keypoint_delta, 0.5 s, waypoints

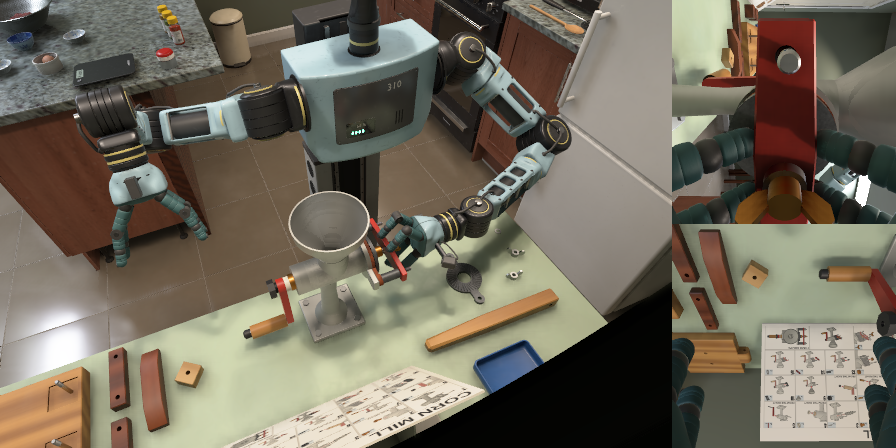R -321 540 439, 19 87 -46, 92 0 38, 112, tips 19 -66 131, 19 66 131, -19 66 131, -19 -66 131. L 49 663 499, -93 0 -36, 0 -100 0, 26, tips 19 22 109, 19 -21 109, -19 -21 109, -19 21 109. Base. Camera 832, -4 76 65, 100 5 0

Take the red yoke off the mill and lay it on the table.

R500500500t500500500i500500500m500500500r500500500 L516501506499515501499483501t500491495i500513491m500512492r500487491 B500500500
